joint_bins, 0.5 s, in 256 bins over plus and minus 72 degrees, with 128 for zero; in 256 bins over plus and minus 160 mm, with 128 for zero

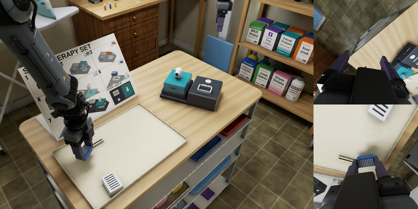R joints 35 76 -121 104 -5 -25 109, 96 -441 63, 0 0 -100, -16 -99 0, 49. L joints 23 3 7 76 1 -99 -9, 556 318 226, 0 0 -100, 0 -100 0, 94. Torso joints 786. Base. Camera 416 -949 742, -10 75 -65, 99 15 1

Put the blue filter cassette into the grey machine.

142 114 139 136 95 115 122 105 128 128 128 128 128 128 128 255 128 128 128 128
